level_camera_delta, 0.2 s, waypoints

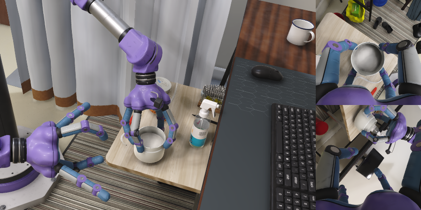R -79 680 608, 94 16 29, 18 -98 -3, 74, tips 0 -54 179, 146 0 157, 0 40 172, -143 0 160. L 52 782 736, 14 88 -45, -49 -34 -81, 92, tips 0 54 178, 55 -1 178, 0 -58 178, -55 0 179. Camera 849, 6 65 76, 100 -10 0

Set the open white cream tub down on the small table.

R500500501500500500479t500513494i501500500m500489491r497501498 L500514500500497499485t500476492i464503487m499539486r537497486
